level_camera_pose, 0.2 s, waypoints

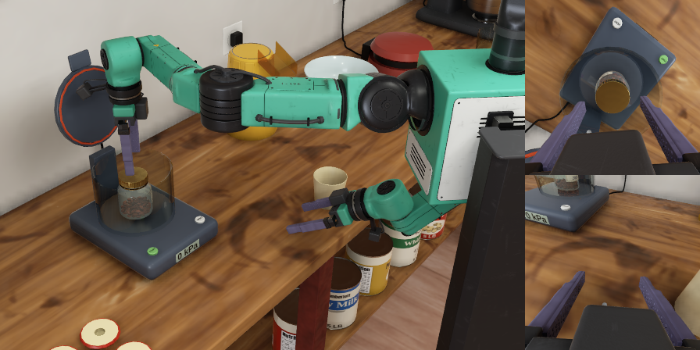R 106 953 1252, -79 50 36, 41 0 91, 80. L -253 796 1240, 2 100 -1, 2 -1 -100, 80. Camera 990, 1 56 83, 100 -2 0
R527738563421550536541500591080 L437699560502600499502499400080

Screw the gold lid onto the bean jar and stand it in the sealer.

L440693558501600499502499400080
